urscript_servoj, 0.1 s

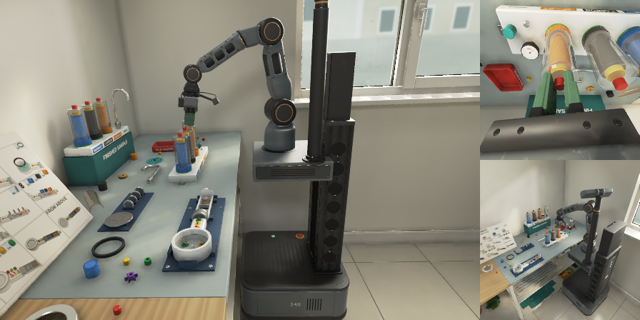R joints -15 2 118 0 50 1, 433 98 175, 16 4 -99, -24 97 0, 15. Torso joints 444. Base. Camera 166 1244 427, 5 -94 -35, -100 -4 -4
servoj([-0.2581, 0.0387, 2.0625, -0.0026, 0.8805, 0.0174])
rq_move(215)
set_torso([0.444])
set_base([0.000, 0.000, 0.0000])

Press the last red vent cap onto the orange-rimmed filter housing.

servoj([-0.2561, 0.0423, 2.0623, 0.0017, 0.8878, 0.0133])
rq_move(255)
set_torso([0.443])
